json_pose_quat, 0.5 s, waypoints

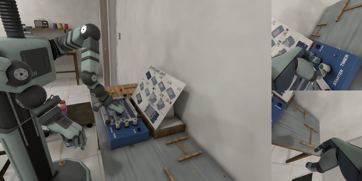R 439 -247 1012, 0 0 -100, 100 0 0, 23, tips 13 15 105, 13 64 106, 6 37 63, -8 34 55. L 498 33 912, 0 -1 -100, -96 -26 0, 14, tips 13 -20 104, 13 -58 105, 5 -36 60, -8 -34 53. Base. Camera 684 -552 1376, -15 90 -42, 98 18 4
{"right": {"position": [0.439, -0.247, 1.012], "rotation": [0.000, -0.707, -0.707, -0.001], "gripper": 0.023, "thumb": [0.013, 0.015, 0.105], "index": [0.013, 0.064, 0.106], "middle": [0.006, 0.037, 0.063], "ring": [-0.008, 0.034, 0.055]}, "left": {"position": [0.498, 0.033, 0.912], "rotation": [0.004, 0.794, -0.607, 0.002], "gripper": 0.014, "thumb": [0.013, -0.020, 0.104], "index": [0.013, -0.058, 0.105], "middle": [0.005, -0.036, 0.060], "ring": [-0.008, -0.034, 0.053]}, "base": [0.000, 0.000, 0.000]}

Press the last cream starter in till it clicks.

{"right": {"rotation": [-0.001, -0.707, -0.707, 0.000], "middle": [0.006, 0.037, 0.062]}, "left": {"position": [0.479, 0.029, 0.915], "rotation": [-0.002, 0.794, -0.607, -0.001], "middle": [0.005, -0.036, 0.062], "ring": [-0.008, -0.034, 0.055]}}
